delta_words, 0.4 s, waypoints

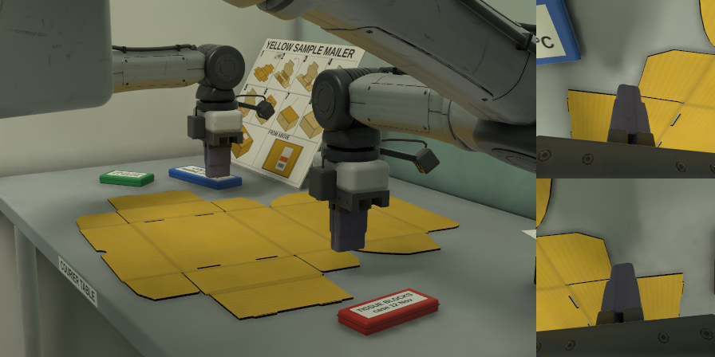R 98 289 915, 0 100 0, 44 0 -90, 0. L -85 285 1290, 0 100 -1, 44 0 -90, 0. Base. Camera 336, 0 23 97, 100 0 0

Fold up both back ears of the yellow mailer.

R right 1 down 2 tipaway 0 L right 4 down 6 away 2 tipaway 1
